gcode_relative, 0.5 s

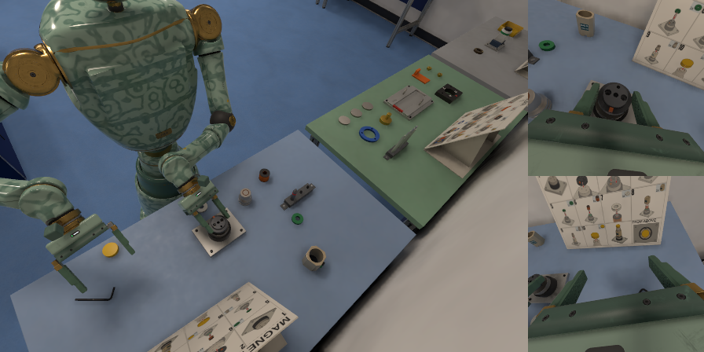R 516 -323 169, 81 12 -57, 15 -99 0, 110. L 535 -30 81, 82 15 -55, 16 -99 -2, 57. Base. Camera 846 -204 855, -38 42 -82, 63 77 10

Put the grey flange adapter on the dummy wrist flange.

T2 G91 G1 X-0.2 Y-0.2 Z-9.8 A0.0 B0.0 C0.0 S47.2
